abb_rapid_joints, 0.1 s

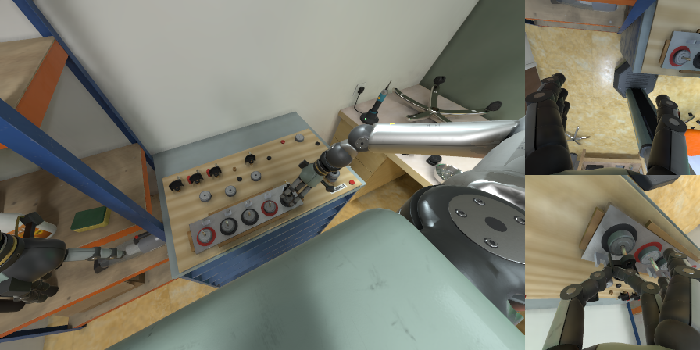R joints 82 88 -110 126 -41 -5 -6, 403 -311 944, 27 39 -88, -60 78 16, 0, tips 0 -7 144, 23 78 145, 0 6 146, -23 78 145. L joints 138 68 -129 142 -81 15 -111, 347 312 1105, 0 0 -100, 0 -100 0, 126, tips 0 76 145, 23 -74 147, 0 -74 147, -23 -74 147. Torso joints 834. Base. Camera 119 -32 1550, 52 -25 -81, -43 -90 0
T_ROB_R: MoveAbsJ [82.5,88.2,-110.3,125.9,-40.9,-4.8,-6.0], vmax, fine, tool0;
T_ROB_R: g_MoveTo 0.0;
T_ROB_R: Set_thumb [0.0,-7.1,143.6];
T_ROB_R: Set_index [23.0,77.8,144.8];
T_ROB_R: Set_middle [0.0,6.1,145.5];
T_ROB_R: Set_ring [-23.0,77.7,144.7];
T_ROB_L: MoveAbsJ [137.6,68.0,-128.9,141.5,-81.2,15.0,-111.1], vmax, fine, tool0;
T_ROB_L: g_MoveTo 126.1;
T_ROB_L: Set_thumb [0.0,75.7,144.9];
T_ROB_L: Set_index [23.0,-74.1,146.5];
T_ROB_L: Set_middle [0.0,-74.1,146.5];
T_ROB_L: Set_ring [-23.0,-74.1,146.5];
Set_torso [833.5];
Set_base [0.0,0.0,0.0];

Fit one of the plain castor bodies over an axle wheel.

T_ROB_R: MoveAbsJ [82.2,88.0,-110.5,125.6,-40.5,-4.9,-6.2], vmax, fine, tool0;
T_ROB_R: Set_thumb [0.0,10.3,133.7];
T_ROB_R: Set_index [23.0,77.4,145.0];
T_ROB_R: Set_middle [0.0,-21.4,127.6];
T_ROB_R: Set_ring [-23.0,78.6,144.5];
